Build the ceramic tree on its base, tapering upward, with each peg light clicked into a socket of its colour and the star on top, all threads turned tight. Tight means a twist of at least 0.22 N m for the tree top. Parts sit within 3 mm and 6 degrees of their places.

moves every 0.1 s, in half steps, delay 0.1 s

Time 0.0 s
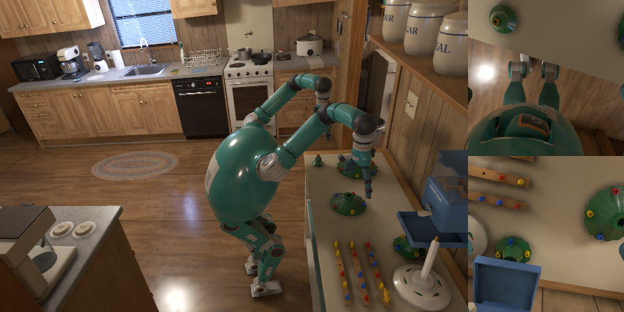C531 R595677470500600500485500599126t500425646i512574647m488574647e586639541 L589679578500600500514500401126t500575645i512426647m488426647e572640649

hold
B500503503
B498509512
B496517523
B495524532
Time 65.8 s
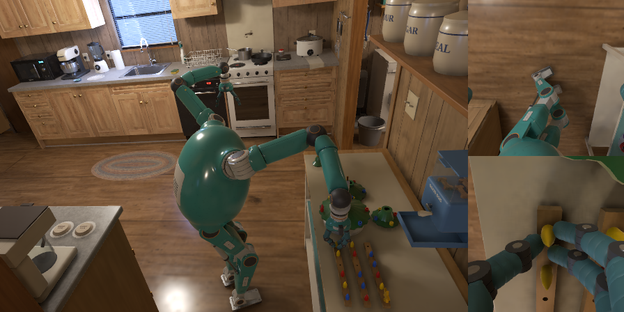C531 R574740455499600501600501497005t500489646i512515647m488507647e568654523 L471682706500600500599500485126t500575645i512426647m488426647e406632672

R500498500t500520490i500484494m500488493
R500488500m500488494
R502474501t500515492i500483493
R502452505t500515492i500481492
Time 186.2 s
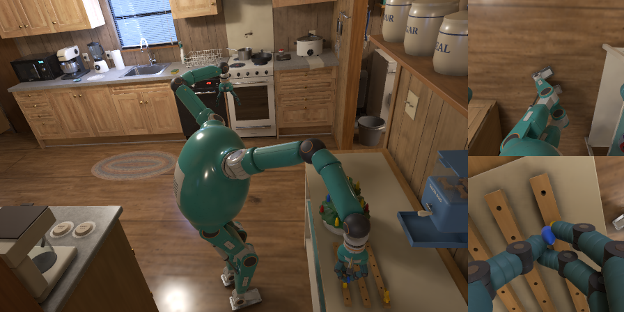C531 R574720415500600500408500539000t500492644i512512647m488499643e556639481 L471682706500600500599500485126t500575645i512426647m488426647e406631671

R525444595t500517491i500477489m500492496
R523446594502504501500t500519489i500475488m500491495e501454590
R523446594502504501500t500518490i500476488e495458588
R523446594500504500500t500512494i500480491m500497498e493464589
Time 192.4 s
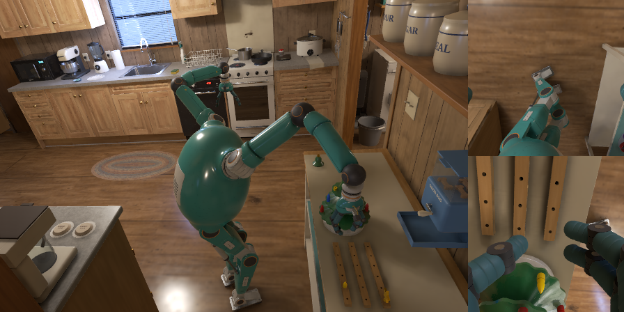C531 R577711436498600499401498488031t500476645i512523647m488523647e553624500 L471682706500600500599500485126t500575645i512426647m488426647e406632671

R476560414501478498500
R476560416501478498500
R479558426501480498500
R483556438501484498500
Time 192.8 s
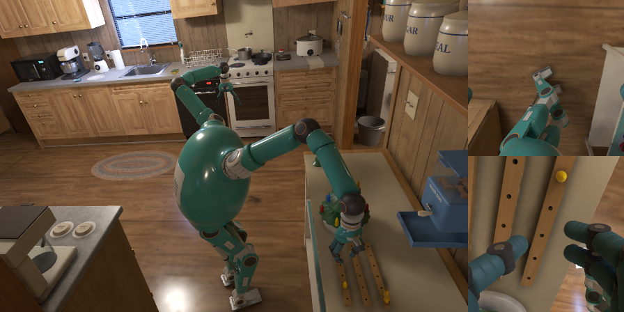C531 R572723420499600500403499474031t500476645i512523647m488523647e551632481 L471682706500600500599500485126t500575645i512426647m488426647e406632671

R488544464501490498500
R495532485
R499516497
hold
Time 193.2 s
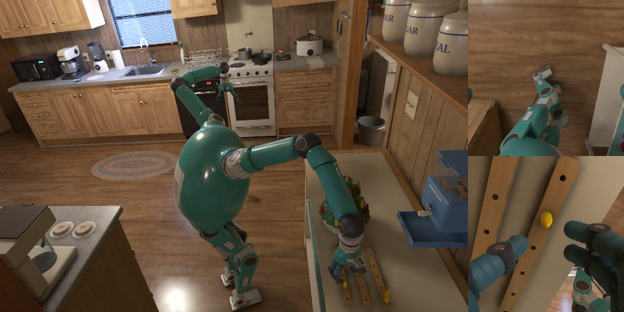C531 R570731413499600501405500468031t500476645i512523647m488523647e550636474 L471682706500600500599500485126t500575645i512426647m488426647e406632671

hold
hold
R502516501t500505500i500495500m500495500
R502530501
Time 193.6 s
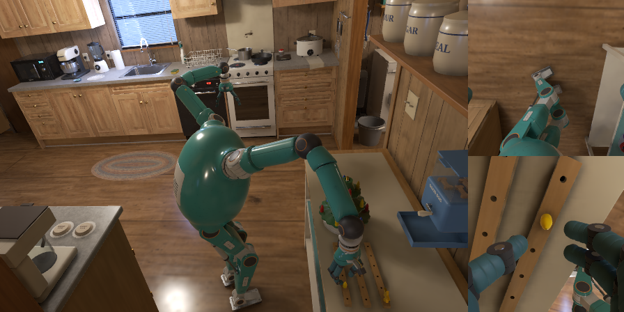C531 R570734413500600501405500468026t500478645i512521647m488521647e550637474 L471682706500600500599500485126t500575645i512426647m488426647e406632671

R501532498t500505500i500495500m500495500
R501526498t500505500i500495500m500495500
R500518500t500505500i500495500m500495500
R500512500t500505500i500495500m500495500
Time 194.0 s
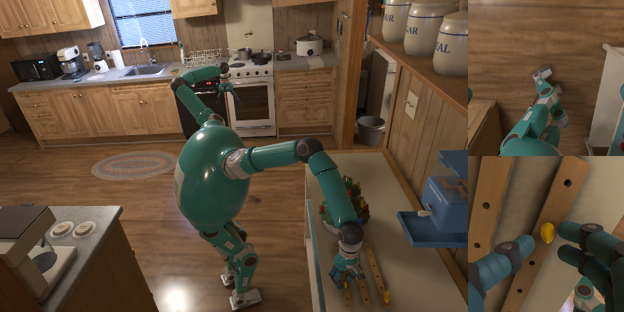C531 R570739413500600501405500468014t500484645i512515647m488515647e551640472 L471682706500600500599500485126t500575645i512426647m488426647e406632671

Rt500505500i500495500m500495500
R502502501t500505500i500495500m500495500
Rt500505500i500495500m500495500
Rt500499500i500500499m500495500
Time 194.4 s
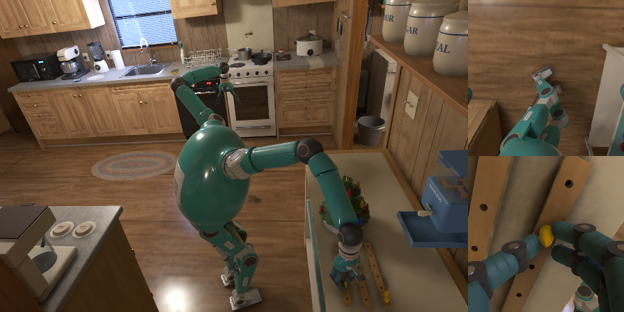C531 R571739413500600501405500468006t500489646i512513647m488510647e551640472 L471682706500600500599500485126t500575645i512426647m488426647e406632671

R502500501t500499500i500500499m500495500
Rt500502499i500497499m500499499
R502500501t500512496i500490497m500494497
Rt500521490i500482493m500487493
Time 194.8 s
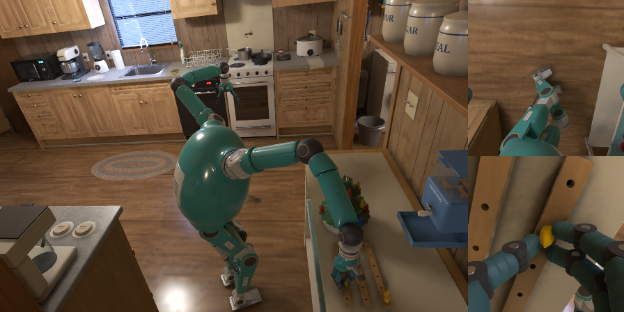C531 R571739413500600501405500468003t500490645i512512647m488506646e551640472 L471682706500600500599500485126t500575645i512426647m488426647e406632671

R500488500t500525486i500477490m500483491
R499472502498498499500t500522487i500476488m500487493
R501450509498494499500i500474487
R501432520500488500500t500519489i500473487
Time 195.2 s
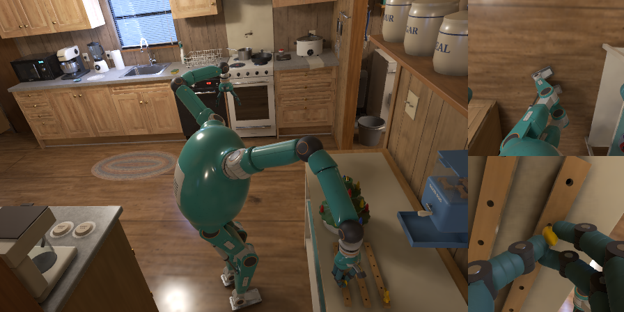C531 R571731414500600500406500465000t500494644i512514648m488499642e551636475 L471682706500600500599500485126t500575645i512426647m488426647e406632671

R506430547502484501500
R511438574500480500500
R512444588499478502500
R513448592499478502500
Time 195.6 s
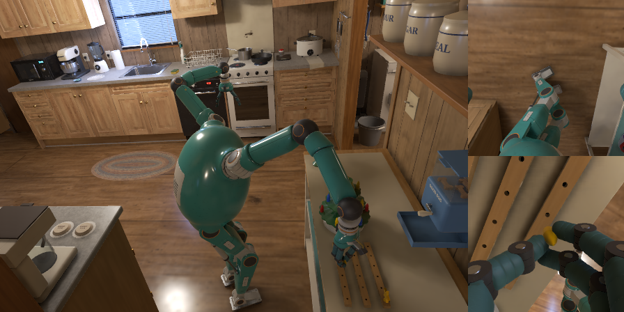C531 R573719428500600500411500453000t500494644i512513648m488499642e549624488 L471682706500600500599500485126t500575645i512426647m488426647e406632671

R513450590502478501500e495460588
R511448590502480501500e502474599
R513448590502480501500e502484603
R515448593500478500500e498492604
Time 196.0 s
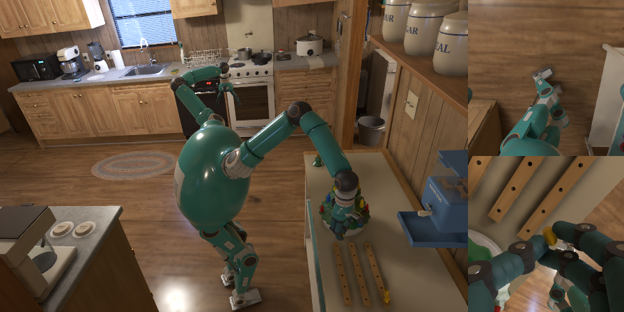C531 R575708448500600500420500440000t500494644i512513648m488499642e549617509 L471682706500600500599500485126t500575645i512426647m488426647e406631671

R513450590499478502500e489492598
R513448590501478503500e485498597
R513448590502480501500t500519490i500473486e486506595
R511450590502480501500e481510591
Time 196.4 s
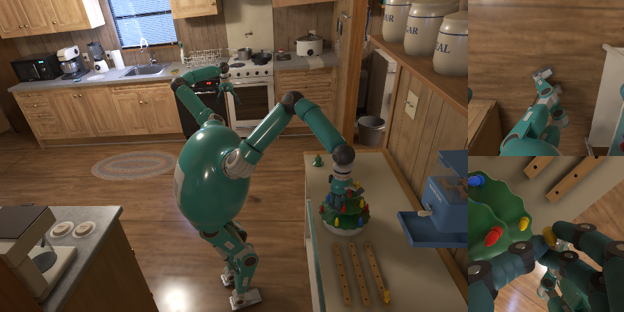C531 R578697467499600499431499428000t500494644i512513647m488499642e546617531 L471682706500600500599500485126t500575645i512426647m488426647e406632671

R513448590500478500500e470504581
R513450590500478500500e471512577
R512454583502480501500e471510566
R510462572502484501500e478514554
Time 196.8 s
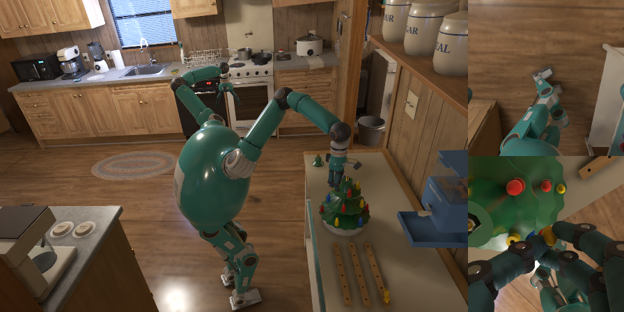C531 R581685489499600499444499417000t500493644i512513647m488499642e539619548 L471682707500600500599500485126t500575645i512426647m488426647e406632671

R507480550502490501500e490518539
R505502527502494501500i500472486e502520524
R504506512
hold
